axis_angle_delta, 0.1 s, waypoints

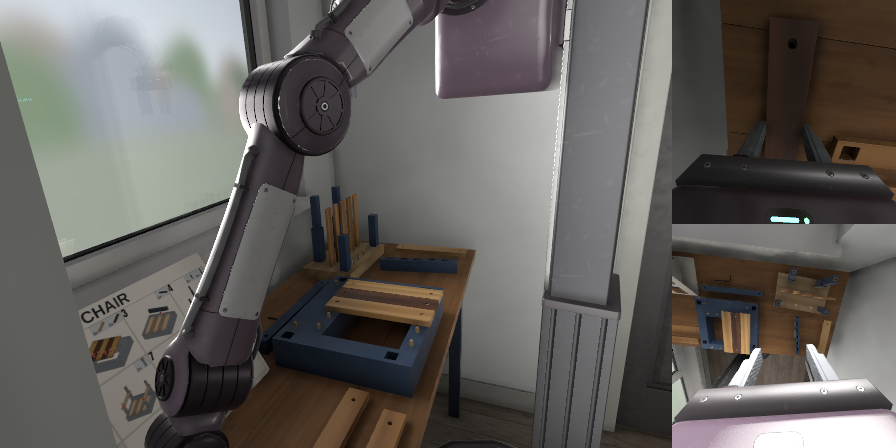R 504 -238 576, -1 0 -100, 34 -94 0, 63. L 203 616 21, 0 -1 -100, 19 -98 1, 50. Base. Camera -117 788 546, 54 -79 -29, -83 -55 -7

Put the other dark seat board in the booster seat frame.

right position: 0.0 0.0 0.0; rotation: -0.95 -0.26 -0.18 0.2
left position: 0.0 0.1 1.4; rotation: 0.08 -0.02 1.00 0.6; gripper: 4.0
base: 0.0 0.0 0.0
